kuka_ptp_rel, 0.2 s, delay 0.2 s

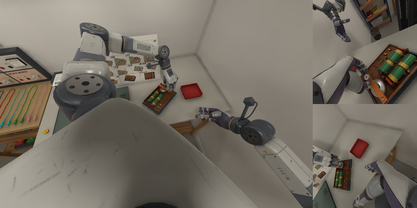R joints 52 37 -76 115 -114 47 -81, 412 63 146, -43 80 -41, 79 12 -61, 96, tips 15 -12 123, 21 106 124, 4 106 125, -13 107 122, -28 104 102. L joints 73 68 -97 92 123 -60 -89, 453 324 70, -1 1 -100, 10 99 1, 25, tips 16 -27 125, 23 -66 125, 6 -66 126, -10 -40 66, -22 -40 58. Torso joints 759. Base. Head 47 60. Camera 95 49 633, 33 36 -87, 74 -68 0

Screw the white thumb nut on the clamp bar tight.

R: PTP_REL {A1 0.01, A2 -0.02, A3 0.00, A4 0.03, A5 -0.04, A6 0.03, A7 0.06}
L: PTP_REL {A1 3.32, A2 2.52, A3 -5.20, A4 4.68, A5 -6.47, A6 9.15, A7 15.43}
L: SET_little({little_x 0.4, little_y 0.9, little_z 1.6})
